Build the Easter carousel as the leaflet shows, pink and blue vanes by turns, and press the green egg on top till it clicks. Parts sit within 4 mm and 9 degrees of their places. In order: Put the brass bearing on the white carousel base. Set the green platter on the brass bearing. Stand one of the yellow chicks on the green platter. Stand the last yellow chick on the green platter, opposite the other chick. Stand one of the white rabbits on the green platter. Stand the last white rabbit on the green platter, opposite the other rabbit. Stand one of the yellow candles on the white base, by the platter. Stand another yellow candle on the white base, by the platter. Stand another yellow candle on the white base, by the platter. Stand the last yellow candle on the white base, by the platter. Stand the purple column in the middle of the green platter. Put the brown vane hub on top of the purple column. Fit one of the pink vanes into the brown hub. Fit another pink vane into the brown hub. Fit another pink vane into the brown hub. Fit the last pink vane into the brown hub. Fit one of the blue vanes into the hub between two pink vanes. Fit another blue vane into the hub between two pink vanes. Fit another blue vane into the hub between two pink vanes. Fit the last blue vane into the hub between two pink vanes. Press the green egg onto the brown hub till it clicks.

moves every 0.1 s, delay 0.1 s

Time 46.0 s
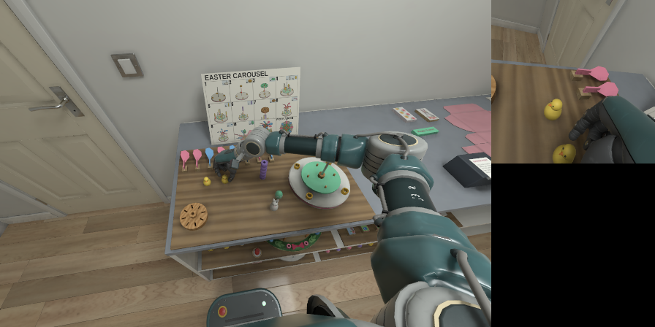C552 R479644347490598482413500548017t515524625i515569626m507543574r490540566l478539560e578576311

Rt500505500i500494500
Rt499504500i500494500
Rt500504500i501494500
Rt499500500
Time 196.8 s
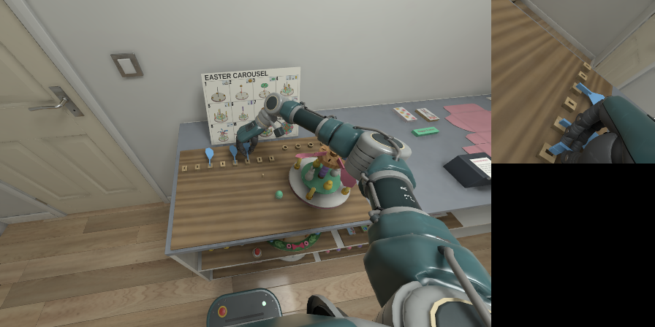C552 R503632371500600500401500487000t515540625i524555626m507554626r490540561l479539555e575576313

R527447492500509501500r500501498l500501498
R530446491500510501500
R532448491500511501500
R537453489500513500500m500495498r500501499l500501499e535477478
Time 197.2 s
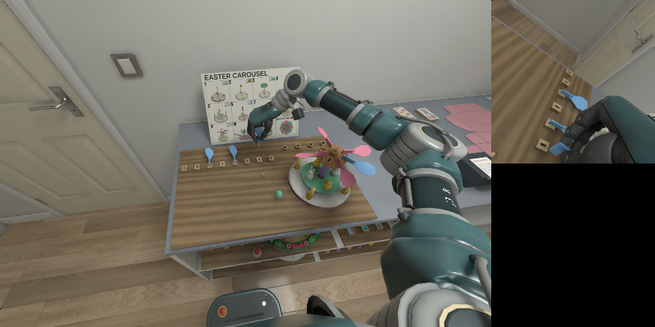C552 R513613369499600501400499499000t515540625i524555626m506554626r490541559l479540553e586569308

R543459488500514501500
R549468486500516501500
R554476485500518501500r499501499
R557486484500519501500
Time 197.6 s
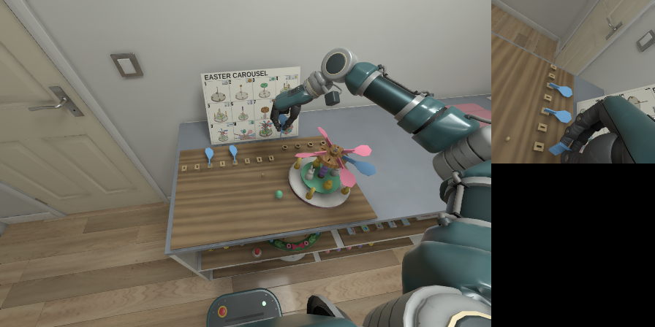C552 R532597364498600502402497521000t515540625i524555626m507554626r490541558l479541552e601561297

R559494484501519501500
R559498484501520501500
R559499484501520501500
R558499483501519501500
